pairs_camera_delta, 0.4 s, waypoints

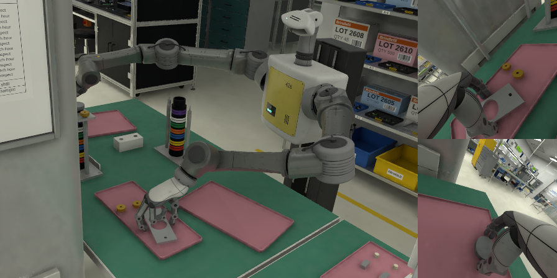R -598 -79 1753, -9 90 43, -99 -11 2, 58, tips 13 14 134, 26 88 135, 7 88 136, -11 43 72. L -142 234 1195, -9 90 43, 92 -10 39, 62, tips 12 -12 134, 26 -90 135, 7 -90 135, -11 -44 71. Base. Camera 755, 9 -90 -43

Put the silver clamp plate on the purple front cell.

R: position x=+0 y=+0 z=+0 grip=+1 thumb thumb_x=+0 thumb_y=+0 thumb_z=+0 index index_x=+0 index_y=+0 index_z=+0 middle middle_x=+0 middle_y=+0 middle_z=+0 ring ring_x=+1 ring_y=+0 ring_z=+0 | L: position x=+0 y=+0 z=+1 grip=-9 thumb thumb_x=+1 thumb_y=-3 thumb_z=+0 index index_x=+0 index_y=+8 index_z=+0 middle middle_x=+0 middle_y=+8 middle_z=+0 ring ring_x=+0 ring_y=+0 ring_z=+0 | base forward=+0 left=+0 turn_left=+0.0
